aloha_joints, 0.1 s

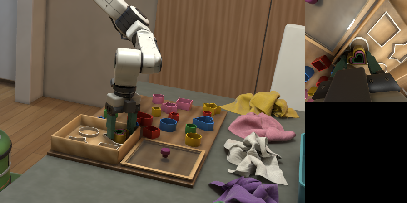R joints -32 53 95 87 -53 -84 -28, 741 -170 48, 0 0 -100, -51 -86 0, 59. Torso joints 504. Base. Camera 1384 -1466 643, -37 87 -32, 90 42 11
[-0.560, 0.924, 1.658, 1.514, -0.926, -1.465, -0.481, 0.63, 0.504, 0.000, 0.000, 0.000]

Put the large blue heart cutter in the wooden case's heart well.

[-0.560, 0.935, 1.659, 1.524, -0.936, -1.469, -0.488, 0.74, 0.504, 0.000, 0.000, 0.000]
